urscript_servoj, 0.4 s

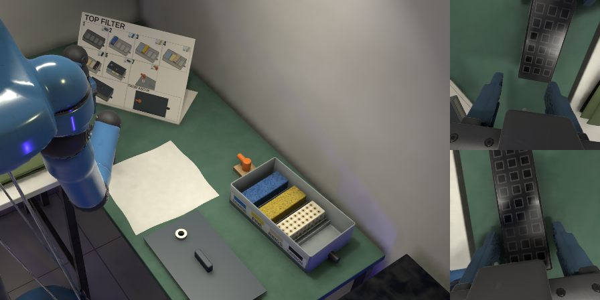R joints -44 15 72 19 -64 -40, 425 202 41, 10 49 -87, 98 -19 0, 70. L joints 15 7 98 0 -105 -116, 466 319 91, 0 0 -100, -98 19 0, 57. Torso joints 760. Base. Camera -359 -1028 1461, 54 47 -70, 69 -72 5
servoj([-0.7620, 0.2682, 1.2639, 0.3258, -1.1157, -0.6958]) # right
rq_move(65) # right
servoj([0.2632, 0.1244, 1.7059, 0.0035, -1.8273, -2.0265]) # left
rq_move(101) # left
set_torso([0.760])
set_base([0.000, 0.000, 0.0000])

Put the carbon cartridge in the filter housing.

servoj([-0.7615, 0.2729, 1.2403, 0.3291, -1.0990, -0.7024]) # right
rq_move(136) # right
set_base([0.000, 0.000, 0.0003])
